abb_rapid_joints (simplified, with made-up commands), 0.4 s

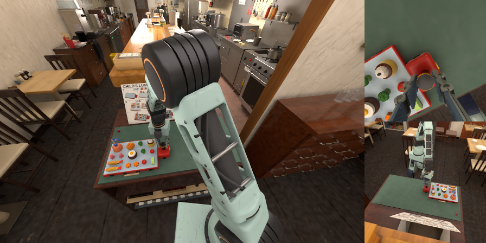R joints -48 33 -12 109 10 40 31, 398 289 100, 0 0 -100, -2 -100 0, 33. Torso joints 369. Base. Camera 1 142 707, 70 6 -71, 8 -100 0
MoveAbsJ [-48.0,32.6,-12.2,108.8,10.4,39.6,30.6], v10, fine, tool0;
g_MoveTo 32.6;
Set_torso [368.8];
Set_base [0.0,0.0,0.0];

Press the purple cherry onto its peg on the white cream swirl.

MoveAbsJ [-48.3,32.2,-12.4,108.6,10.1,40.5,31.0], v20, fine, tool0;
g_MoveTo 41.1;
Set_base [-0.1,-0.1,0.0];
